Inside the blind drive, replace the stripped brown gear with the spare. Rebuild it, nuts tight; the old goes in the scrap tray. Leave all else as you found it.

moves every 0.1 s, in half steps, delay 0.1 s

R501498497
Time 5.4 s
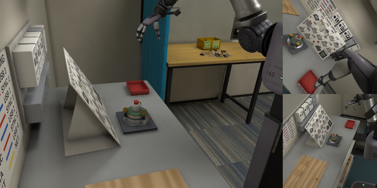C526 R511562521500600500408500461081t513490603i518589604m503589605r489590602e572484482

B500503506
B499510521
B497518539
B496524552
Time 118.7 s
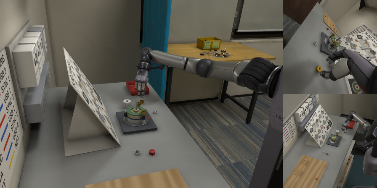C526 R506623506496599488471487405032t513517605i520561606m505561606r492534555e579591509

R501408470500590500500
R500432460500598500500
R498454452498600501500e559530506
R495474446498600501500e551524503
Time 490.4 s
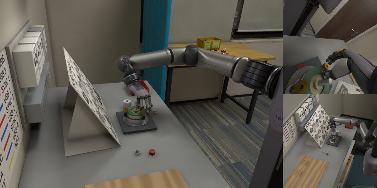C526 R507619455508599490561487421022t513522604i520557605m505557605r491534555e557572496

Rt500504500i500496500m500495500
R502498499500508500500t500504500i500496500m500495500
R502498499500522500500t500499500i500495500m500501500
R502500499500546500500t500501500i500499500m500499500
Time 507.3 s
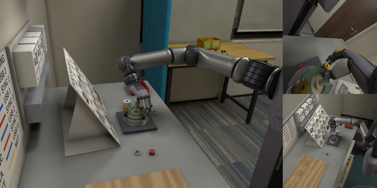C526 R507619455508599490558487420024t514521604i520558605m505558605r491533555e557572496

Rt500504500i500496500m500494500
R502498499500504500500t500504500i500496500m500494500
R502498499501506502500t501500500i500495500m500494500
R502498499501524502500t501505498i500498499m500498498
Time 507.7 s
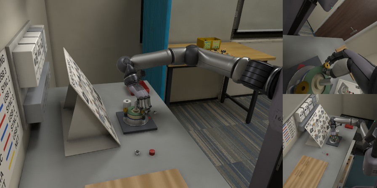C526 R506619454508599489557487419014t512526605i520553605m506551606r491533555e557573496

R502498499500546500500t501513495i499495498m499495496r500501498
R503500501500576500500t502521492i498492497m499492495r500500497
R504498500500600500500t503520493i498491497m499490496
R504498500500616500500r500500498
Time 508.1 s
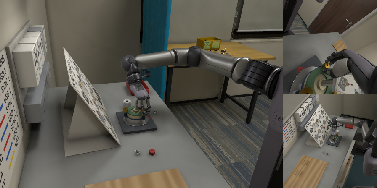C526 R506620455505599489537488408011t512528604i520552605m505550605r491534554e563576502

R504496498498622501500i499490497m500491496r500500498
R504498498498622501500r500500498
R505498497498622501500r500500498
R504498496498620501500
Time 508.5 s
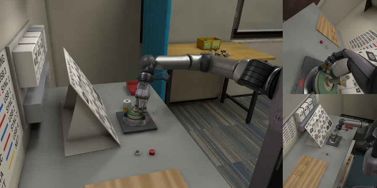C526 R507620455496599489468488406011t512528604i520552605m505550605r491534551e580586511

R504498496498618501500r500501498
R504498494500616500500
R502498495500616500500
R501498493501618502500r500501498
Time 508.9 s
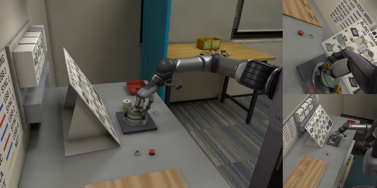C526 R507620455490599494415488449011t511528604i521552605m505550605r491534549e590586515

R499498494501622502500
R499498494501624502500
R497498495501624502500
R497496495503610501500t506519493r500501500
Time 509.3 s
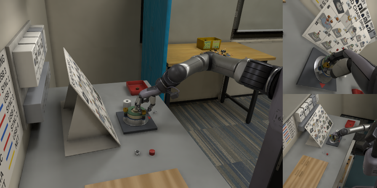C526 R507620455489599501402489517010t511528604i520551605m505550605r491535547e580583512

R497496495503594501500
R498496496503562501500
hold
R499496498502512499500
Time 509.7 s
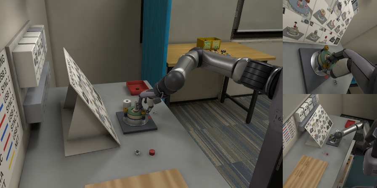C526 R507620454490599507427488568011t511528604i520551605m505550605r491536547e564576502

hold
hold
Rt506517494i498492497m500492496
R499496498502494499500t502507498i499497499m500497499
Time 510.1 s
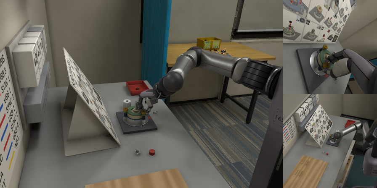C526 R507620454491599508431488571011t511528604i520551605m505550605r491536547e563576501

R499492498502472499500t500499500i500501500m500501500
R499488498502444499500t500498500i500502500m500502500
R500484500502414499500t500498500i500503500m500503500
R503486501502396499500t500497500i500504500m500503500
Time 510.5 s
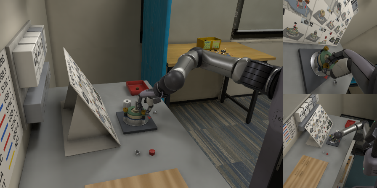C526 R507619454490599507422488561015t511525604i520553605m505552606r491536547e566577504

R502488504501386502500t501495500i500505500m500506499r500499503
R502494504501382502500m500505500r500499504
R501498502501380502500r500499504
R501500502500380500500t501499500r500499504
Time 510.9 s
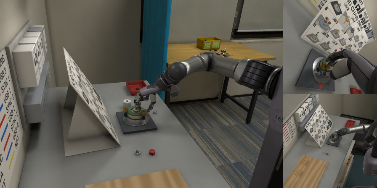C526 R507617454488599500401488501024t511521604i520558605m505558605r491535550e583585513

R499500503500380500500r500499504
R496498502498380501500
R496498500497380499500r500499502
R496498500497380499500
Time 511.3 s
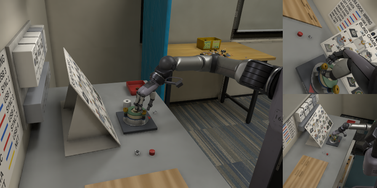C526 R507617455491599493424489436026t512520604i520558605m505559605r491534554e589587514

R497498499498380501500
R498498496498380501500
R498500496498380501500
R498506496498382501500
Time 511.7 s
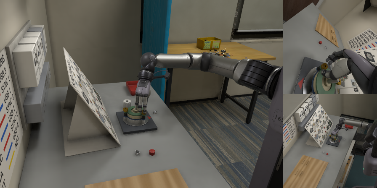C526 R507617455499599488485488402026t512520604i520558605m505559605r491533555e576583510

R498510496498392501500
R498510496498408501500
R499506498500440500500
hold
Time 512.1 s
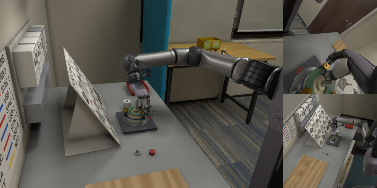C526 R506619455506599489548487413026t512520604i520558605m505559605r491533555e560574499

hold
hold
Rt498499500
Rt498503500i500496500m500495500
R501502497t499504500i500495500
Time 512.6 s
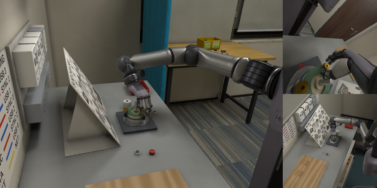C526 R507619455508599490559487420025t514521604i520558605m505559605r491533555e557572496

R501502497500502500500t499504500i500495500m500494500
R501500497500504500500t500504500i500495500m500494500
Ri500495500m500494500
R502498499501504502500t500499500i500495500m500496500
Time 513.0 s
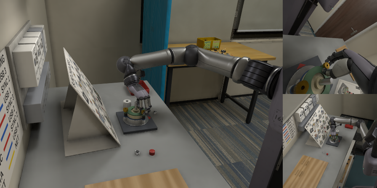C526 R506620454508599490558487419016t513525604i520553605m505552606r491533555e557573496

R502500499501506502500t500505499i499498499m500497498
R502500499500524500500t501513496i498495498m499494496r500501498
R501500502500546500500t502521493i498492497m499491495r500500497
R503498501500576500500t502521492i498491496m499490495
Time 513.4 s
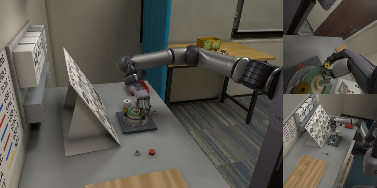C526 R506620454507599490554488417013t513525604i520551605m505551605r491534555e558573497

R504498500500600500500i499489496m500490495r500500498
R506498499500616500500t503519493r500500498
R506498499498622501500i498489496r500500498
R505498497498622501500t505519493m499490496r500500498
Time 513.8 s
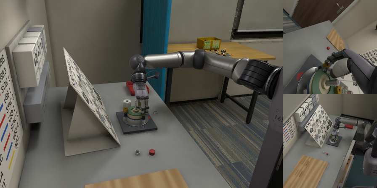C526 R506620455501599488504488401011t511527604i521551605m505550605r491534552e571581507

R505498497498622501500
R505498497500620500500r500501498
R504498496500618500500
R504498494499616503500
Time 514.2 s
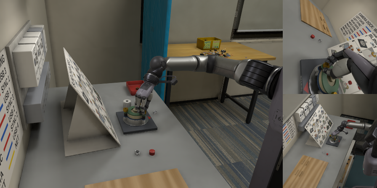C526 R507620455493599491437489423010t511527604i520551605m505549605r491534550e587587514

R504498494499616503500r500501498
R503498492499618503500
R501498493501622502500
R501496493501624502500
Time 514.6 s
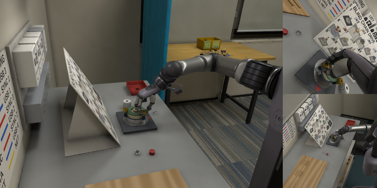C526 R507620455489599498402489481010t511528604i520551605m505549605r491535547e587585514

R498498492501624502500
R498496492502610504500
R497496495504592503500
R497496495503562501500
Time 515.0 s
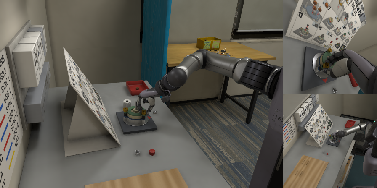C526 R507620455490599505414489550010t511527604i520551605m504549605r491536547e570579507

hold
Rt506520492i498489496m500492496r500501500
hold
hold
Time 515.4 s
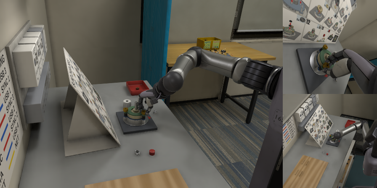C526 R507620454491599508431488571010t511527604i520551605m504549605r491536547e563576501

Rt504512496i499493498m500495498
R498496496503494501500t501502500i500499500m500499500
R498492496503472501500t500499500i500501500m500501500
R499488498500444500500t500498500i500503500m500502500r500499500
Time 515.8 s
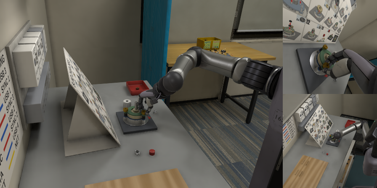C526 R507620454491599508430488571012t511526604i520551605m504550606r491536547e562576501

R502486499500414500500t500498499i500504499m500503499
R503484501500396500500t501495500i500506500m500507499r500499501
R504488503501386502500m500507499r500499504
R501494502500382500500t501497500m501505500
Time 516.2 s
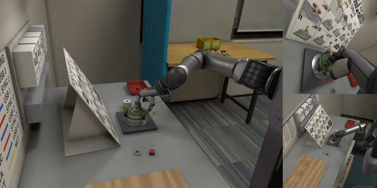C526 R507618454489599504407488535019t511523604i520555605m504554605r491536547e574581509

R501498502500380500500t501499500r500499505
R499498503498380501500i500501500r500499505
R499498503498380501500
R496496502496380502500
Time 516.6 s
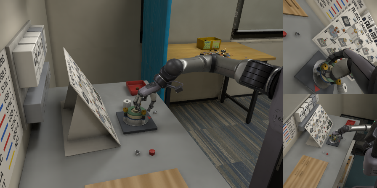C526 R507617454490599497407489466026t512520604i520558605m505559605r492534553e588587514

R496498500498380501500r500500501
R496498497498380501500
R499498498498380501500
R498498496498380501500
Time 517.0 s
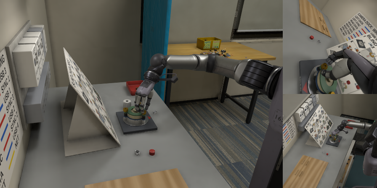C526 R507617455495599490451489414027t512520604i520559605m505559605r492534555e584586513

R498500496498380501500
R498506496498382501500
R498510496498392501500
R499510498498408501500
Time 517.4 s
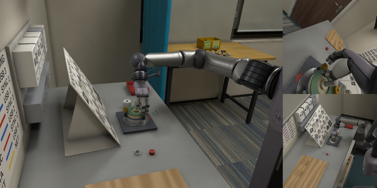C526 R507618455503599488520488403027t512520604i520559605m505559605r492534555e568578505

R499506498498440501500
hold
hold
hold
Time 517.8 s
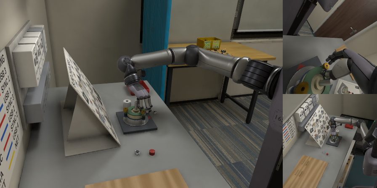C526 R507619454508599489558487420026t513520604i520559605m505559605r492534555e557573496

R499502498
Rt499503500i500496500m500496500
R499502498503502501500t499504500
R499502498503504501500i500495500m500495500
Rt499503500i500495500m500495500
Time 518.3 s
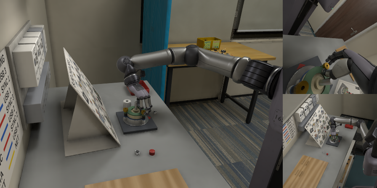C526 R506620455507599489558487420021t513523604i520556605m505556605r492534555e557573496

R502498499500504500500t500503500i500495500m500495500
R502498499500504500500t500503500i500495500m500495500
R502498499500508500500i499498499m500499499
R502500499500524500500t501510497i499495498m500496498r500500498
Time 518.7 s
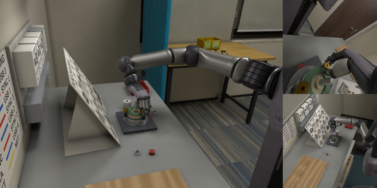C526 R506620454507599490556487418014t513525604i520552606m505552606r492534555e558573497

R503500501500546500500t502518494i498492497m499492496
R503498501500576500500t502517494m499493497r500500497
R504498500500600500500t502513496
R504498498500614500500i499491497r500500498
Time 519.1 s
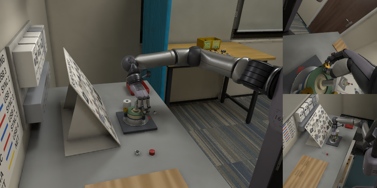C526 R506620455505599489536488407011t512528604i520552605m505551605r492534553e563576502

R504498498500620500500r500500498
R503498496498622501500t502515495m501493497r500500498
R503498496498622501500t502516494i498491497m500493497r500500498
R503498496498620501500t503518493i498490497m500492497r500501498
